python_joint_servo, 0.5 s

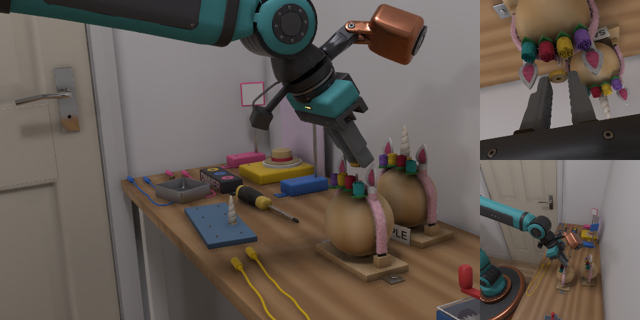R joints 9 -10 113 2 44 -4, 664 -87 161, 53 -6 -85, 11 99 0, 19. Base. Camera 130 -716 352, 47 85 -23, 87 -49 -6
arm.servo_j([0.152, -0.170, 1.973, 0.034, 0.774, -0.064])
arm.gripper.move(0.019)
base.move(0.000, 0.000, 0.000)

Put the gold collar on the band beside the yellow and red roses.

arm.servo_j([0.147, -0.167, 1.980, 0.036, 0.765, -0.068])
arm.gripper.move(0.000)
